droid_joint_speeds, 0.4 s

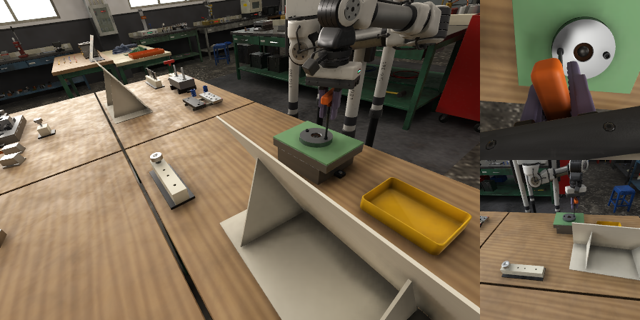R joints -104 97 73 119 -105 -101 152, 531 285 170, 0 1 -100, 19 -98 -1, 17. Torso joints 626. Base. Camera 1045 574 429, -49 -66 -56, -75 65 -11

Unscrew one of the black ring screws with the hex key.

[-0.05, 0.14, 0.09, 0.01, -0.08, 0.15, -1.30, 1.00, 0.000, 0.000, 0.000, 0.000]
